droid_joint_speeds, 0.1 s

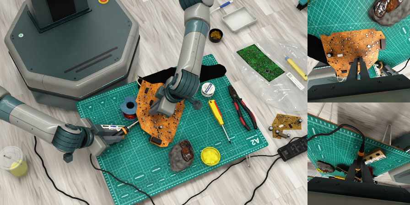R joints 29 27 -43 81 74 -71 -70, 565 -92 319, -5 62 -78, -100 -9 0, 19. L joints 45 19 -58 75 68 -93 -94, 557 71 346, -30 -24 -92, 66 -75 -2, 8. Torso joints 379. Base. Camera 1090 -295 1584, -40 27 -88, 53 85 2

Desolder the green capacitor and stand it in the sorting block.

[0.00, 0.00, 0.00, 0.00, 0.00, 0.00, 0.00, 1.00, 0.00, 0.00, 0.00, 0.00, 0.00, 0.00, 0.00, 1.00, 0.000, 0.000, 0.000, 0.00]
